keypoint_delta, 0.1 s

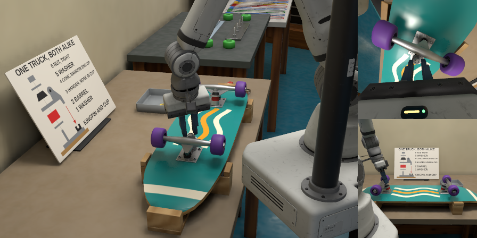R 13 529 1048, 7 97 25, -97 12 -21, 18. Base. Camera 1489, -1 43 90, 100 3 0

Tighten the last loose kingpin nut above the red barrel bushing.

R501508501500500501501501500 B500500500
